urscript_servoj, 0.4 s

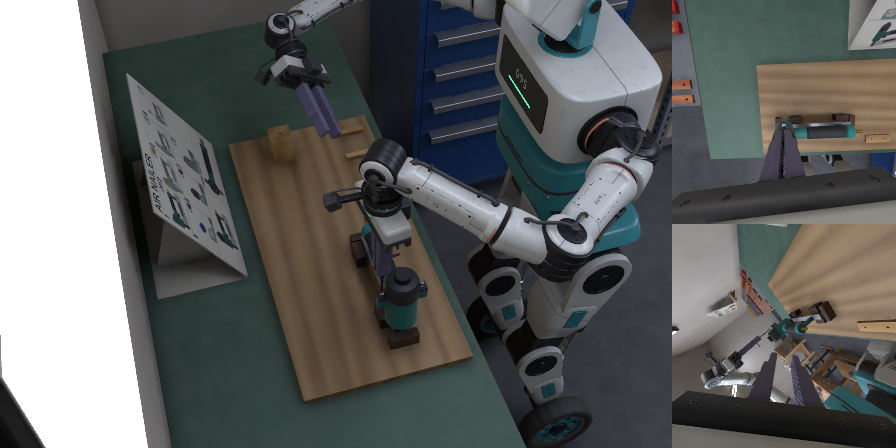R joints 87 48 -89 75 -20 72 52, 510 -99 252, -15 94 -31, -70 -32 -63, 26. L joints 105 42 -84 81 99 -107 -133, 514 263 251, 0 0 -100, 10 -99 0, 3. Torso joints 393. Base. Camera 817 1167 1487, -16 -63 -76, -96 27 -3
servoj([1.5098, 0.8401, -1.5492, 1.3093, -0.3558, 1.2624, 0.9072]) # right
rq_move(203) # right
servoj([1.8261, 0.7385, -1.4729, 1.4199, 1.7201, -1.8640, -2.3265]) # left
rq_move(248) # left
set_torso([0.393])
set_base([0.000, 0.000, 0.0000])

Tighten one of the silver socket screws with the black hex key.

servoj([1.5112, 0.8403, -1.5489, 1.3095, -0.3557, 1.2629, 0.9087]) # right
servoj([1.8715, 0.7339, -1.5390, 1.4055, 1.7599, -1.8453, -1.4884]) # left
set_torso([0.392])
set_base([0.000, 0.000, -0.0001])
